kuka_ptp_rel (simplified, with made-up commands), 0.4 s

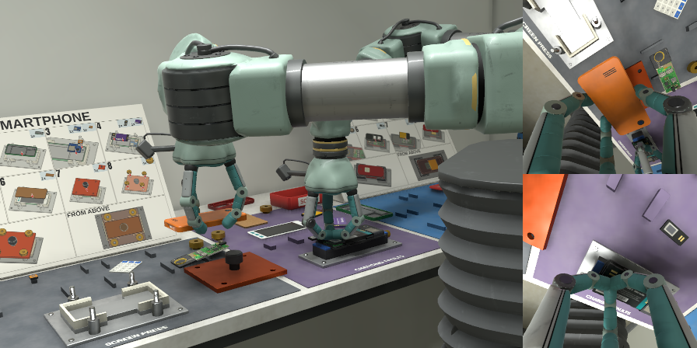R joints 95 23 -109 109 -116 86 -3, 445 -72 33, 1 0 -100, -45 -89 -1, 0, tips 0 -5 131, 5 3 132, -5 4 131. L joints 88 25 -83 83 -132 117 -9, 561 129 112, 0 0 -100, 89 -45 0, 55, tips 0 47 148, 23 -20 146, -21 -20 147. Torso joints 330. Base. Camera -11 897 379, 51 -83 -20, -86 -51 -5

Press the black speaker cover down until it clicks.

R: PTP_REL {A1 0.75, A2 0.33, A3 0.47, A4 0.16, A5 0.74, A6 0.38, A7 -0.43}
R: GRIP(26.4)
L: PTP_REL {A1 0.00, A2 -0.16, A3 -0.06, A4 -0.44, A5 0.05, A6 -0.05, A7 -0.25}
L: GRIP(40.6)
